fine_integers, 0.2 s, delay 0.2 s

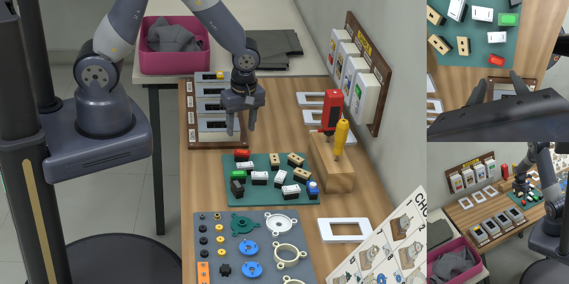R 387 -162 99, 0 2 -100, -100 6 1, 54. Base. Camera -271 -1237 943, 38 72 -58, 89 -46 2
38736,-16222,9904,-21488,22816,230,5368,0,0,0

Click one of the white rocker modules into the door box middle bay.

36110,-23917,7499,-18610,25376,106,5368,2,21,-1
